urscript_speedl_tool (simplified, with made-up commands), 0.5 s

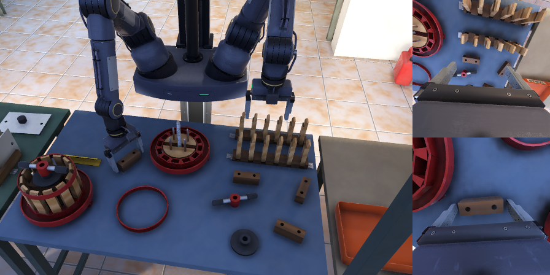R -277 906 806, 13 99 -10, -63 1 -77, 110. L 192 684 792, 0 100 0, 100 0 -5, 110. Base. Camera 931, 0 70 71, 100 0 0

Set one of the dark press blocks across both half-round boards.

right: speedl(in_tool([0.000, 0.000, 0.006, 0.00, 0.00, -0.01]), a=5)
right: rq_move(75)
left: speedl(in_tool([0.000, -0.001, 0.000, 0.00, 0.00, 0.00]), a=5)
left: rq_move(0)
set_base([0.000, 0.000, 0.000])
